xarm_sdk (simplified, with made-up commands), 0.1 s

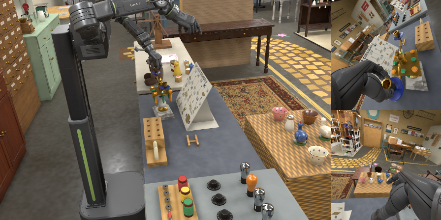R 502 -359 623, 21 44 -87, 90 -44 0, 53, tips 12 -5 104, 12 84 105, 5 37 62, -8 34 55, -18 33 50. L 365 228 265, 0 0 -100, -71 71 0, 22, tips 13 -22 104, 20 -56 105, 5 -57 105, -9 -36 47, -18 -35 43. Base. Camera 291 -1701 961, 5 89 -46, 99 -9 -7
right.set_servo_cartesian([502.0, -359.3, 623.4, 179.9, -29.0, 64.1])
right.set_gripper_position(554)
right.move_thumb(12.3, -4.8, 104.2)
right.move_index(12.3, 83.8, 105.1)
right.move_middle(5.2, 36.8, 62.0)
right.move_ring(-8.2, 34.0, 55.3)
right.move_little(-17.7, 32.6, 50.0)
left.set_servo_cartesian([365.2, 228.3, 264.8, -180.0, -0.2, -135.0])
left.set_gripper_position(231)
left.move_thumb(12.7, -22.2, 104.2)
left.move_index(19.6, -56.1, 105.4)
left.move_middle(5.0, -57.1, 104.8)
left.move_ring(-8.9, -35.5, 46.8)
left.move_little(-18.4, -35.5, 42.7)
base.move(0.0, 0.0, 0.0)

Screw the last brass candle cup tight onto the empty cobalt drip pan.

right.set_servo_cartesian([501.8, -359.3, 623.5, 180.0, -29.1, 64.1])
right.set_gripper_position(556)
right.move_thumb(12.1, -5.3, 104.2)
right.move_index(11.7, 83.0, 105.0)
right.move_middle(5.2, 36.9, 61.2)
right.move_little(-18.0, 33.1, 49.4)
left.set_servo_cartesian([365.3, 228.1, 261.4, -180.0, -0.1, -135.0])
left.set_gripper_position(77)
left.move_thumb(14.8, -43.2, 96.5)
left.move_index(18.1, -44.5, 102.1)
left.move_middle(4.9, -46.8, 100.8)
left.move_ring(-8.6, -35.3, 47.0)
left.move_little(-18.1, -35.5, 42.6)
base.move(0.0, -0.2, 0.0)
